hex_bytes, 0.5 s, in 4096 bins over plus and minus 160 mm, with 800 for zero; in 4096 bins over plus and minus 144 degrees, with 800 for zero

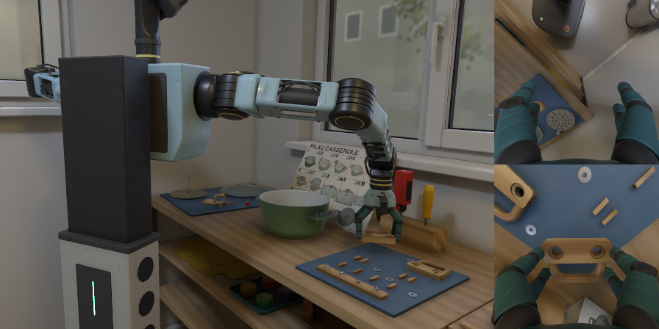R 378 379 1106, 0 100 0, -98 0 17, 86, tips 19 -50 131, 19 52 131, -19 49 131, -19 -48 132. L -387 157 1448, 0 100 -1, -99 0 13, 112, tips 19 66 131, 19 -66 131, -19 -66 131, -19 66 131. Base. Camera 446, 0 16 99, 100 -1 0

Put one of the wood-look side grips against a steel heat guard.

7788F56FE8028015AD5CE800800800800800800800800800800800800800800800800800800000800800800800800800800800800800800800800800800
